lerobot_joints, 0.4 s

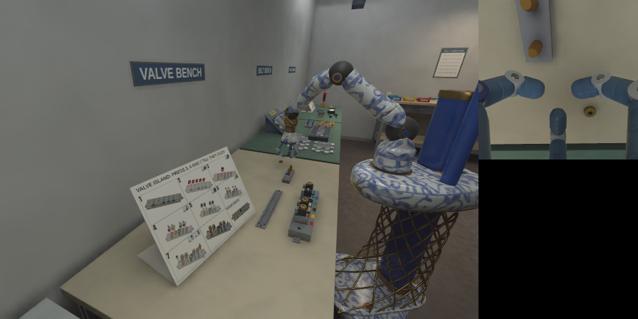R joints 25 46 -30 97 29 46 -6, 398 -354 90, -1 1 -100, 46 -89 -1, 31, tips 0 -24 132, 20 11 133, -20 11 133. Torso joints 594. Base. Camera 834 800 565, -12 -92 -38, -99 13 1
{"j1.pos": 25.0, "j2.pos": 45.8, "j3.pos": -29.5, "j4.pos": 96.9, "j5.pos": 29.2, "j6.pos": 45.8, "j7.pos": -5.6, "grip.pos": 22, "thumb_x.pos": 0.0, "thumb_y.pos": -23.6, "thumb_z.pos": 132.2, "index_x.pos": 19.9, "index_y.pos": 11.5, "index_z.pos": 132.6, "middle_x.pos": -20.3, "middle_y.pos": 11.5, "middle_z.pos": 132.5, "t1.pos": 594.0, "forward.pos": 0.0, "left.pos": 0.0, "turn_left.pos": 0.0}

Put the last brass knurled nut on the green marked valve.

{"j1.pos": 41.8, "j2.pos": 58.6, "j3.pos": -19.7, "j4.pos": 75.9, "j5.pos": 22.2, "j6.pos": 49.1, "j7.pos": -45.0, "grip.pos": 21, "thumb_x.pos": 0.0, "thumb_y.pos": -23.6, "thumb_z.pos": 132.2, "index_x.pos": 19.8, "index_y.pos": 11.4, "index_z.pos": 132.4, "middle_x.pos": -20.2, "middle_y.pos": 12.3, "middle_z.pos": 132.4, "t1.pos": 594.5, "forward.pos": 0.0, "left.pos": 0.0, "turn_left.pos": 0.0}
